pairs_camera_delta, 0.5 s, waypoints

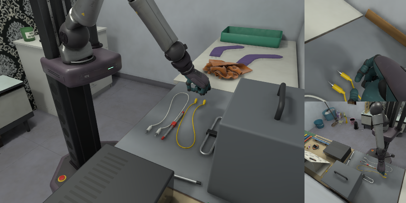R 199 -38 948, 0 71 71, 98 15 -16, 6, tips 17 32 106, 18 62 107, 6 43 74, -10 40 66, -21 39 60. Base. Camera 522, -2 -86 -52

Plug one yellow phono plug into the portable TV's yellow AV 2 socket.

position x=+36 y=+6 z=+44 rotation rx=-1.3 ry=+14.0 rz=+4.9 grip=-1 thumb thumb_x=+0 thumb_y=+0 thumb_z=+0 index index_x=+0 index_y=+0 index_z=+0 middle middle_x=+0 middle_y=+0 middle_z=+0 ring ring_x=+0 ring_y=+0 ring_z=+0 little little_x=+0 little_y=+0 little_z=-1 | base forward=+0 left=+0 turn_left=+0.0
